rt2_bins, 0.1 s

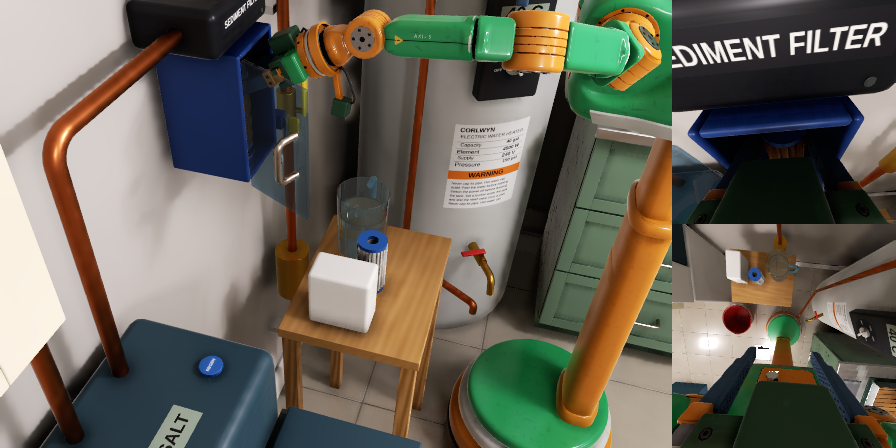R 229 20 1212, 0 0 -100, 0 -100 0, 80. L 607 358 1145, 89 0 -46, 0 -100 -1, 59. Camera 216 1123 1593, 22 -74 -64, -96 -30 1

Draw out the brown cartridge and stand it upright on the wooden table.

0 128 128 128 128 128 128 0 113 128 129 128 128 128 97
